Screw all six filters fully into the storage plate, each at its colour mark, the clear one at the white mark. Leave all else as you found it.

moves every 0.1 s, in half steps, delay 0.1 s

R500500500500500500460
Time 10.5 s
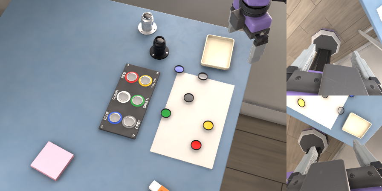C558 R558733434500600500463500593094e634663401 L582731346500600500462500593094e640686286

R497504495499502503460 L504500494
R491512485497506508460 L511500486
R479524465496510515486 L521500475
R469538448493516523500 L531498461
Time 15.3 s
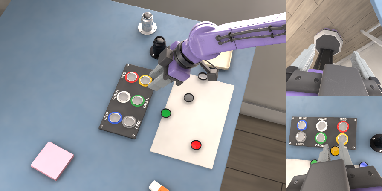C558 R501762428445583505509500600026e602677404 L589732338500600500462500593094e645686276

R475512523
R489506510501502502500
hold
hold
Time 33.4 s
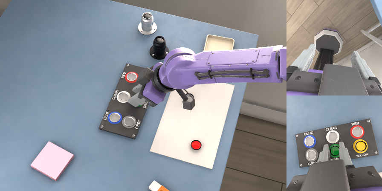C558 R490767418449584521539500592026e595691389 L589731338500600500463500593094e645686276

R506502504501620502500
R507502501501614502500
R507502501502594504500
R504502500502570504500
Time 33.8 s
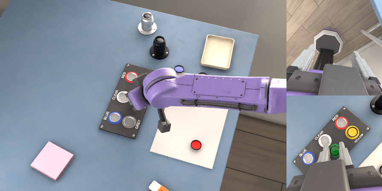C558 R491767419473584547586499551026e590707381 L589731338500600500463500593094e645686276

R504502500502544504500
R503500501501526502510
R502500499501512502509
hold
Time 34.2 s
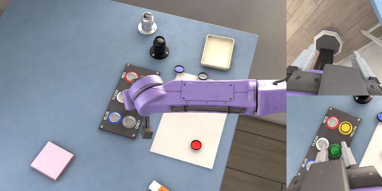C558 R492767419485583554596500528036e584715386 L589731338500600500463500593094e645686276

hold
hold
R501490502
R498480501500494500500
R492478502500466500500
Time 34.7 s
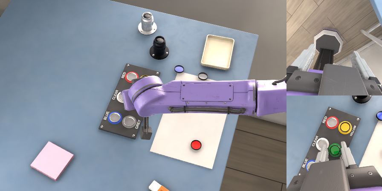C558 R492767418485583554596500527035e584715387 L589731338500600500463500593094e645686276

R483484501499434498500e539456460
R478492501500408500500
R477496502500396500465
R477500502501390502500
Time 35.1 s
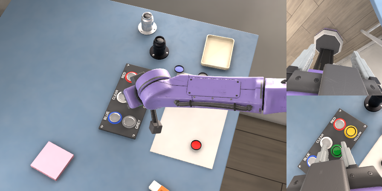C558 R489765419471584547585500552035e588709382 L589731338500600500463500593094e645686276

R478502501501394502500
R484508499501414502500
R492512497501440502500
R502514499501466502500
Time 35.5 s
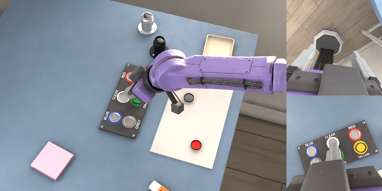C558 R486765419450583524544500590000e592697387 L589731338500600500463500593094e645686276

R510512507
R517508517500494500500
R524506522
R533506518
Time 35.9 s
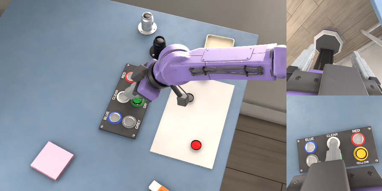C558 R486766420446582517530500595000e593692391 L589731338500600500463500593094e645686276

R539506508
R544506495
R542508481
R524508471
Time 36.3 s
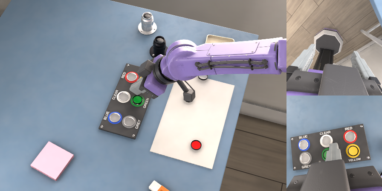C558 R491767423446582517531500595000e595689392 L589731338500600500463500593094e645686276

R507506468 L496502497
R496506469
R492506473
R491506476
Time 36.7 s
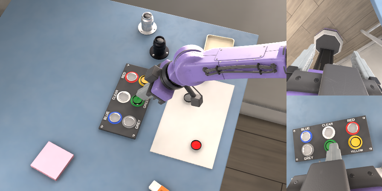C558 R494767418446583517530500595000e598688389 L589731338500600500463500593094e645686276

R491506480
hold
R495506494
hold
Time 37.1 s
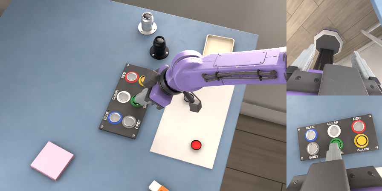C558 R493767415447583517530500595000e598689387 L589731338500600500463500593094e645686276

hold
R494506492
R491504486
R481504482
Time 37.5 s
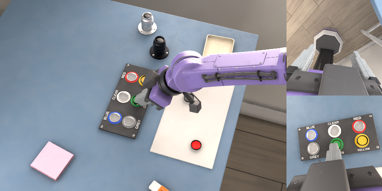C558 R493767415447583517530500595000e598689387 L589731338500600500463500593094e645686276

R469502486
R461502496
R459504510
R471504527
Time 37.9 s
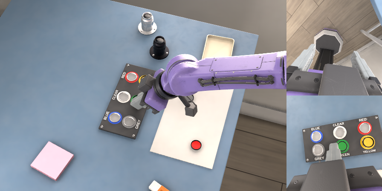C558 R490767412447583517530500595000e596692387 L589731338500600500463500593094e645686276

R486502537e484508518
R501502546
R512502550
R527502549
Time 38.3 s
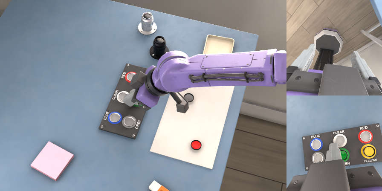C558 R485767415446583516530501596000e593694390 L589732338500600500463500593094e645686276

R537504538 L504498503
R544504515 L504498498
R546506494
R535504475
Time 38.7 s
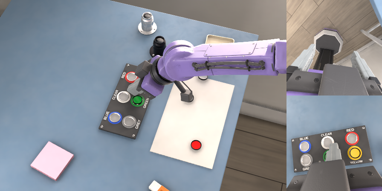C558 R489767423446582517531501595000e594690392 L589732339500600500463500593094e645686276

R520504462
R504504452
R491504447
R479506450
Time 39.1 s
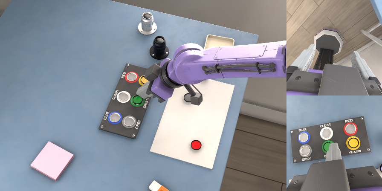C558 R495767419447583517530500595000e598688389 L589731338500600500463500593094e645686276

R475506461
R468504479
R462502498
R463502515
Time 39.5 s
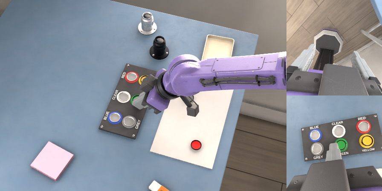C558 R491767412447583517530500595000e597691386 L589731338500600500463500593094e645686276

R471500527
R484502536
R501502544
R513502547
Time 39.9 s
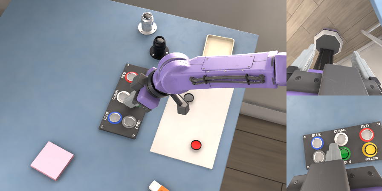C558 R485767414447583516530501595000e593694389 L589731338500600500463500593094e645686276

R518500544
R520496533
R516490521
R524488509
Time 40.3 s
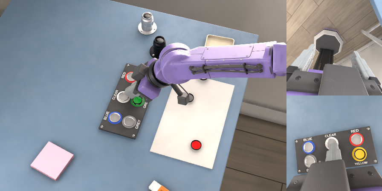C558 R487767421446583516530501595000e593692392 L589731338500600500463500593094e645686276

R537488498
R542494487e528478476
R541500479
R526508475
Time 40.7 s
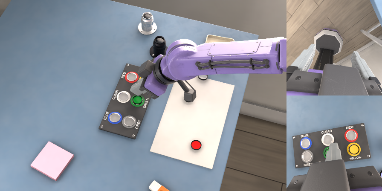C558 R491765422446583516530501595000e596689392 L589731338500600500463500593094e645686276

R511510475
R499512478
R493512481
R492508482
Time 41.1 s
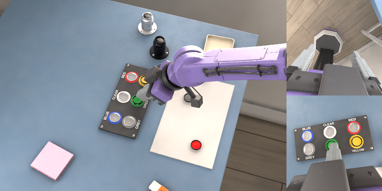C558 R494767418447583517530500595000e598688388 L589731338500600500463500593094e645686276

R491506480
hold
hold
hold
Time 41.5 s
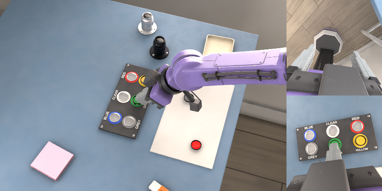C558 R494767416447583517530500595000e598690386 L589731338500600500463500593094e645686276

hold
R501492497
R513478499500496500500
R539466504500492500500
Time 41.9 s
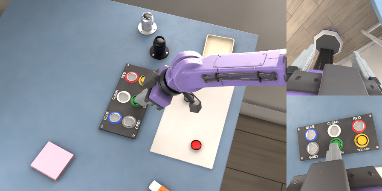C558 R493767415447583517530500595000e598690386 L589731338500600500463500593094e645686276

R573460510500486500540
R605466517498480501500
R623480518500478500500
R623496518500478500500
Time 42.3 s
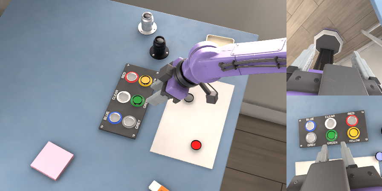C558 R505761416445583513523500597040e606681389 L589731338500600500463500593094e645686276

R611508515499480498500
R585516511499484498500
R561520507499488498500
R535516504
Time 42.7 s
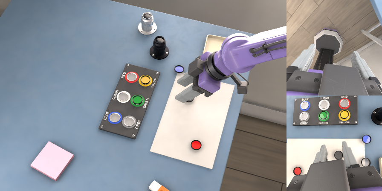C558 R521762419444583507512500599040e618669398 L589731338500600500463500593094e645686276

hold
hold
hold
hold
hold
